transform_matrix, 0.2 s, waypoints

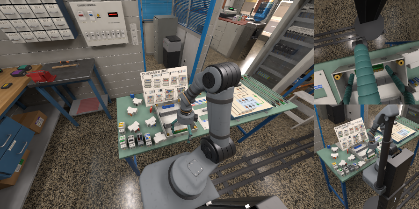R 300 -137 43, -22 0 -98, -47 88 11, 128. Base. Camera 16 145 733, 65 -21 -73, -30 -95 0
matrix: -0.855 -0.468 -0.221 0.300 -0.480 0.877 0.001 -0.137 0.194 0.107 -0.975 0.043; gripper: 0.128
base: 0.000 0.000 0.000

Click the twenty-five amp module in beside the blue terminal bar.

matrix: -0.855 -0.468 -0.222 0.300 -0.480 0.877 0.001 -0.137 0.194 0.107 -0.975 0.047
